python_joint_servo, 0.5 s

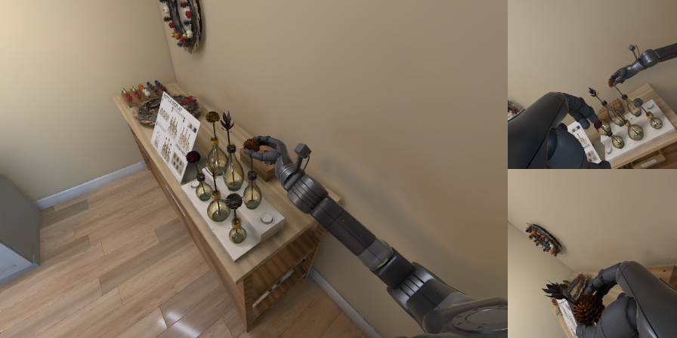R joints 18 34 -24 117 -7 -40 131, 555 -169 1129, 70 71 -7, 72 -70 -1, 37, tips 15 21 125, 24 73 126, 6 73 125, -10 40 65, -21 39 58. L joints 67 89 -37 108 138 -68 -40, 358 308 1287, 20 -37 -91, -40 81 -42, 53, tips 15 -13 124, 24 -81 125, 6 -81 125, -10 -41 66, -22 -39 59. Torso joints 388. Base. Head -17 41. Camera 71 -23 1488, 72 -22 -66, -29 -96 0
right.servo_j([0.319, 0.587, -0.417, 2.049, -0.117, -0.703, 2.289])
right.gripper.move(0.037)
right.move_thumb(0.015, 0.021, 0.125)
right.move_index(0.024, 0.073, 0.126)
right.move_middle(0.006, 0.073, 0.125)
right.move_ring(-0.010, 0.040, 0.065)
right.move_little(-0.021, 0.039, 0.058)
left.servo_j([1.163, 1.546, -0.654, 1.888, 2.408, -1.192, -0.698])
left.gripper.move(0.053)
left.move_thumb(0.015, -0.013, 0.124)
left.move_index(0.024, -0.081, 0.125)
left.move_middle(0.006, -0.081, 0.125)
left.move_ring(-0.010, -0.041, 0.066)
left.move_little(-0.022, -0.039, 0.059)
torso.move(0.388)
base.move(0.000, 0.000, 0.000)
head.move(-0.299, 0.722)

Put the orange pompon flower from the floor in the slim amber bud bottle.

right.servo_j([0.284, 0.567, -0.409, 2.027, -0.150, -0.664, 2.292])
right.gripper.move(0.034)
right.move_thumb(0.015, 0.023, 0.125)
right.move_index(0.024, 0.072, 0.126)
left.gripper.move(0.052)
left.move_index(0.024, -0.080, 0.125)
left.move_little(-0.021, -0.039, 0.059)
